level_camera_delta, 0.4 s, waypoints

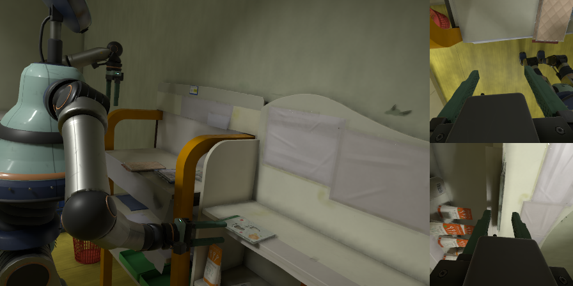R 64 413 862, 91 3 42, 3 -100 1, 36. L -446 136 1455, 0 100 0, 63 0 -78, 80. Camera 1321, 2 18 98, 99 -11 0

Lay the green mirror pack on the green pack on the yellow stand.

R502504497499496497500 L500500500
